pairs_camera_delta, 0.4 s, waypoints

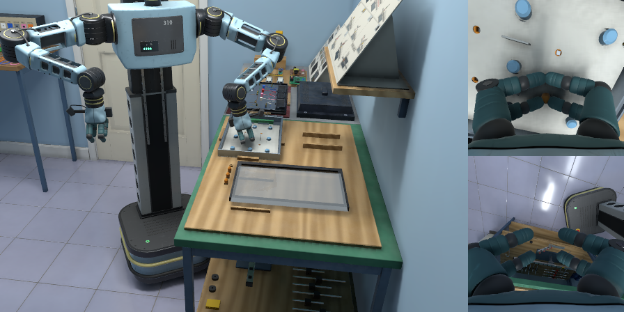R -462 -50 1487, -3 88 47, -13 -47 87, 28, tips 19 -22 109, 19 22 109, -19 23 109, -19 -23 109. L 55 -48 1696, 24 84 48, 13 47 -88, 0, tips 19 6 109, 19 -8 108, -19 -10 106, -19 10 106. Base. Camera 777, 2 -88 -47

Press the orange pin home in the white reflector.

R: position x=+1 y=+1 z=-1 grip=+1 thumb thumb_x=+0 thumb_y=+0 thumb_z=+0 index index_x=+0 index_y=+0 index_z=+0 middle middle_x=+0 middle_y=+1 middle_z=+1 ring ring_x=+0 ring_y=+0 ring_z=+0 | L: position x=+1 y=-3 z=-1 rotation rx=+0.4 ry=+0.4 rz=-0.8 thumb thumb_x=+0 thumb_y=-1 thumb_z=+0 index index_x=+0 index_y=+2 index_z=-1 middle middle_x=+0 middle_y=+3 middle_z=+2 ring ring_x=+0 ring_y=-3 ring_z=+2 | base forward=+0 left=+0 turn_left=+0.0
